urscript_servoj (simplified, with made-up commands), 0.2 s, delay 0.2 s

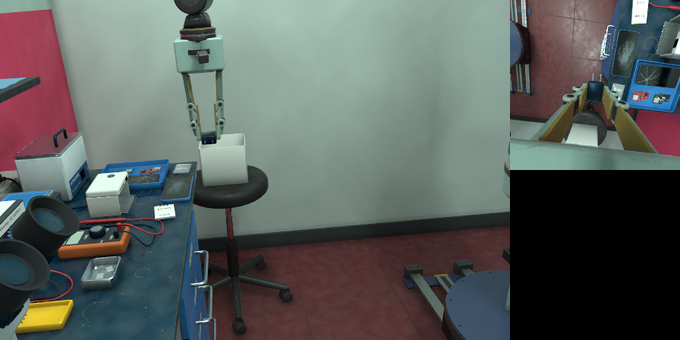R joints 10 55 82 0 44 -100, 926 -152 879, -1 0 -100, 100 -1 -1, 39. Torso joints 161. Base. Camera 861 976 1214, -4 -92 -38, -100 7 -6
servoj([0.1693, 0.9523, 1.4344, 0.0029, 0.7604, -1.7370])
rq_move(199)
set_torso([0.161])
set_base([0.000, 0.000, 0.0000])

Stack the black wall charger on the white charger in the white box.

servoj([0.1686, 0.9503, 1.4373, 0.0019, 0.7567, -1.7356])
rq_move(217)
set_base([0.001, -0.119, -0.0002])
